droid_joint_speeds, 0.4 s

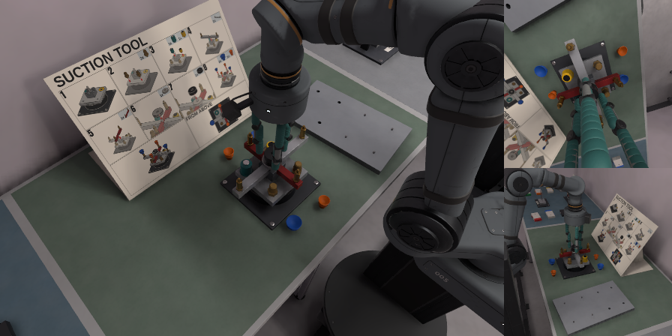R joints 47 33 7 105 -23 80 54, 216 -410 124, 0 0 -100, -40 92 0, 44. Torso joints 674. Camera 550 -136 675, -41 -41 -82, -71 70 0

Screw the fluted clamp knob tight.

[0.29, -0.42, -0.07, 0.09, 0.01, -0.03, -2.03, 0.66, 0.000]
